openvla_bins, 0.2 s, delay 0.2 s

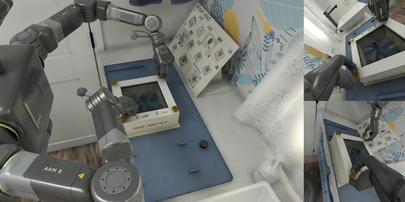R -111 65 903, -2 68 73, 51 -62 59, 16, tips 15 31 124, 25 62 126, 6 63 125, -11 43 56, -22 42 51. L 39 -126 1082, -2 68 73, -46 -66 60, 17, tips 15 -31 124, 23 -64 125, 7 -62 126, -10 -42 56, -22 -41 51. Base. Camera 822, 2 -68 -74

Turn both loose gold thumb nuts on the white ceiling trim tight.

128 128 128 127 183 185 3 128 128 128 128 128 128 128 128 128 128 128 128 128 128 128 128 128 128 128 184 188 6 128 128 128 128 128 128 128 128 128 128 128 128 128 128 128 128 128 128
